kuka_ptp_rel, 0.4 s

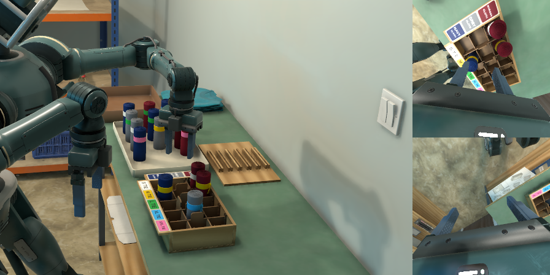R joints 113 74 -89 126 -71 104 -126, 329 -297 281, 0 0 -100, 0 100 0, 110. L joints 92 43 -87 106 92 -93 -43, 445 163 186, 1 -1 -100, 96 -28 1, 54. Torso joints 373. Base. Camera 669 -1400 921, -9 91 -40, 99 12 6

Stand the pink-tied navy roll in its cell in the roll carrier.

L: PTP_REL {A1 -1.03, A2 18.17, A3 1.77, A4 12.34, A5 0.46, A6 -0.90, A7 -5.82}
